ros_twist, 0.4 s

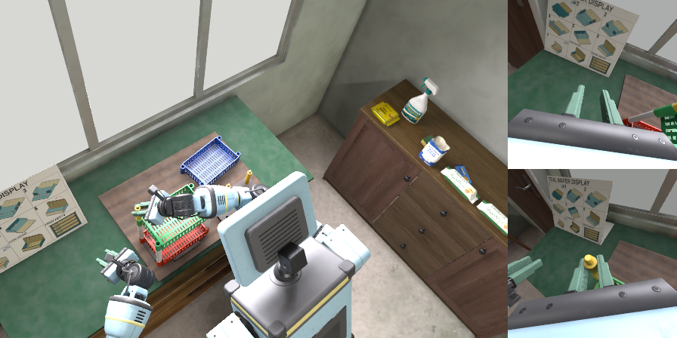R 613 214 1109, 61 50 -61, 64 -77 1, 18. L 551 386 1055, 79 21 -57, 25 -97 -1, 30. Base. Camera -17 516 2545, 31 -44 -84, -64 -75 16

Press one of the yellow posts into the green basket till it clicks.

right_twist: {linear: {x: -0.006, y: -0.003, z: 0.060}, angular: {x: 0.00, y: 0.00, z: 0.00}}
right_gripper: {position: 0.000}
left_twist: {linear: {x: 0.000, y: 0.000, z: 0.000}, angular: {x: 0.00, y: 0.00, z: 0.00}}
left_gripper: {position: 0.030}
cmd_vel: {linear: {x: 0.000, y: 0.000}, angular: {z: 0.000}}
